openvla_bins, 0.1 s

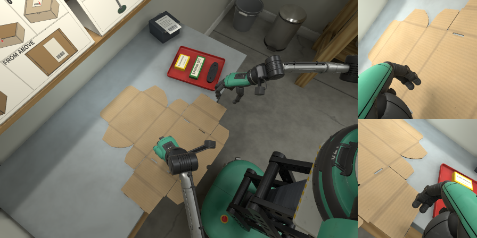R 196 -85 854, -8 58 81, -91 -38 18, 51, tips 15 14 124, 24 80 125, 6 80 125, -10 40 66, -21 39 60. L -25 130 762, 1 51 86, 48 75 -45, 69, tips 15 -5 124, 23 -89 126, 7 -89 126, -10 -40 66, -22 -39 60. Base. Camera 814, 5 -43 -90

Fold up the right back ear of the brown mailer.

121 127 129 130 116 121 136 128 128 128 128 128 128 128 128 128 128 128 128 128 128 128 130 126 132 129 130 133 186 128 128 128 128 128 128 128 128 128 128 128 128 128 128 128 128 128 128
